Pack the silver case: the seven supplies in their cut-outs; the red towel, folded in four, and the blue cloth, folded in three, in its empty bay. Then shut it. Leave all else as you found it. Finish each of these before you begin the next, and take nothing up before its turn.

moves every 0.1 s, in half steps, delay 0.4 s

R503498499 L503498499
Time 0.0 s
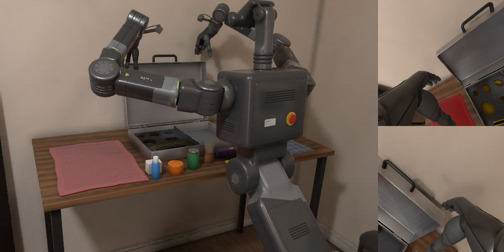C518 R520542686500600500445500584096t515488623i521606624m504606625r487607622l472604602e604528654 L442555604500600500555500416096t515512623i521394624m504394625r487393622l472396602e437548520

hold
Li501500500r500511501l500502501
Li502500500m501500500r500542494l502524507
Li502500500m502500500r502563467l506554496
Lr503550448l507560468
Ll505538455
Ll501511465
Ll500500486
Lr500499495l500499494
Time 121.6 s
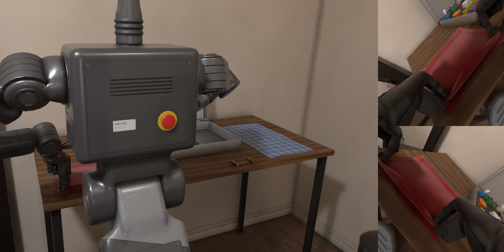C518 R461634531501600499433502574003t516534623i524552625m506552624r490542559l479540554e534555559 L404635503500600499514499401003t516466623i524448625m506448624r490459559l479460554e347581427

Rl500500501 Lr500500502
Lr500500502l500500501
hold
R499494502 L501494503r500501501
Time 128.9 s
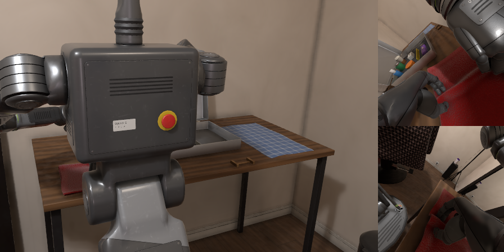C518 R435636514501600500410501456020t515528625i523563625m506562625r490540566l478539560e499534561 L418636551499600501410500456020t515472624i524436625m507437625r490460566l479461560e359575476

Rt500501500i500495500m500494500 L497508497i500506500m500506500
Ri500495500m500499500 Lt500498499i500507500m500502499
Ri500494500m500500499 L497508497i500507499
Ri500494499 Li499507499
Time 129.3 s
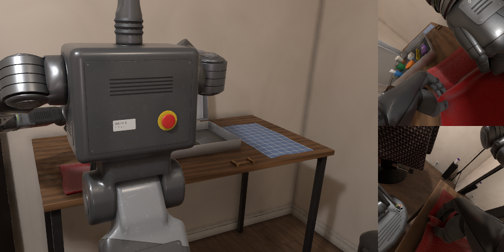C518 R435636514501600500410501456013t515531625i524559625m506558626r490540566l478539560e499534561 L418636551500600501410500456013t515470625i524441626m507442626r490460566l479461560e359575476

Rt501507499i499497499m500497499 Lt500489498i498505498m499506498l500500499
R503504499t501513497i498495498m499494498r500500498l501500498 Lt501483496i498507497m499508497r500500497l500500498
Rt502519495i498492497m499491497r500500497l501500497 Lt502478494i498509496m499510496l501500497
Rt503520493i498491496m499491496r500500497 Lt502478493i498508496m499510496r500500497
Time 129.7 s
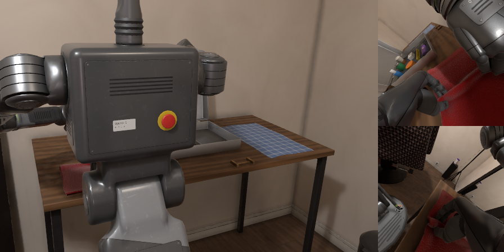C518 R435636514501600500410501456013t514529625i524556626m507557625r490540566l478539560e499534561 L418636551500600501410500456011t515471625i525446627m507443626r490460566l479461560e359575476

R502506501t503519494r500500497l501500497 Lr500500497l501499497
Ri498492497r500500497 Lt501478493i498507497r500500497
Rr500500497l501500498 Lr500500497l500500498
Rr500500497l500500498 Lr500500497l500500498
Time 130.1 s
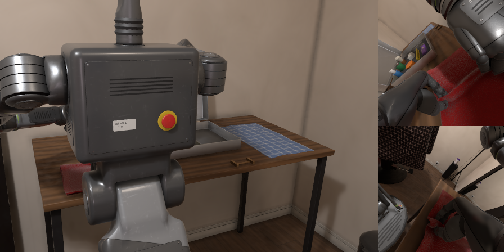C518 R435636514501600500410501456008t513532625i524555626m506554625r490540564l479539558e499534561 L418636551500600501410500456007t515470625i524450626m507447625r490460563l479461557e359575476

Rl500500498 Lt502477493i498507497l500500498
Rr500501497l500501498 Lr500499498l500499498
R504500502l500501498 L497504497
R504494502 L497498497498500499500i498508497r499499499l500499499
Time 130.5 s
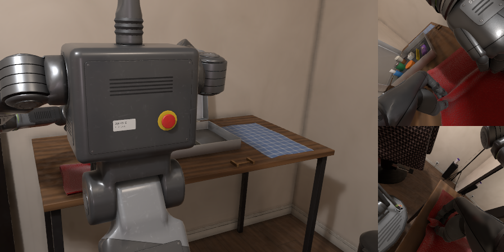C518 R435636514501600500410501456007t513532625i523554625m506554624r490540561l479539555e499534561 L418636551499600501410500456006t515470625i524450626m506447625r491460560l479461554e359574476

R502484501r500501499l500501499 L497488497r499499499l500499499
R501472498 L500476496m499509497
R501464498r499501499l500501499 L500466496r500499499l500499499
R501460498r499501499 L502460496t501477493m500508496r500498499
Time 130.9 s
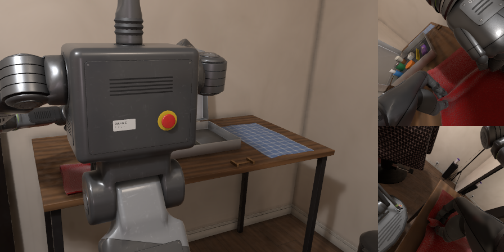C518 R435636515501600501410501456006t513533624i523554625m506554624r490541557l479540552e499533561 L418636551500600500410500456006t515469626i524450626m506447625r490460558l479460552e359574476

R500464500 L502462496m500508496
R500472500r500501499 L502470496i497508497
R502482501 L501480498m499508496
R503490499
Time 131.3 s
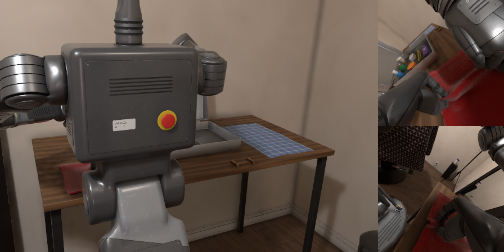C518 R435630515501600500410501456006t513533624i523554625m506554624r490542556l478541551e499527561 L418630551500600500410500456005t516469626i524450625m506449625r490458556l478458551e358572476

hold
R501498498
hold
L501496498
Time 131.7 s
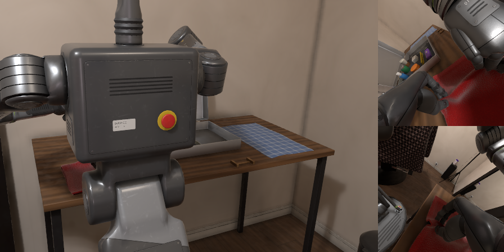C518 R435626515501600500410502456006t513533624i523554625m506554624r490543556l478541551e499522560 L418626550500600500410500456005t516469626i523450625m506449625r490457556l478458551e357570476

R501488498 L501488498
R501476498 L500476500
R501456498 L501456498
R501440498 L501438498
R501422498 L503420499
R501408498 L501408498e488454512
